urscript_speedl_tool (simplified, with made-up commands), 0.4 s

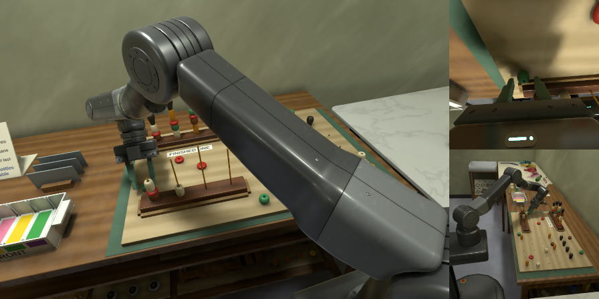R -277 488 493, 9 87 -49, 98 0 18, 42. Base. Camera 533, -6 61 79, 100 9 0

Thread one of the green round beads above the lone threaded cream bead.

speedl(in_tool([0.013, 0.000, 0.022, 0.01, -0.01, 0.02]), a=5)
rq_move(199)
set_base([0.000, 0.000, 0.000])
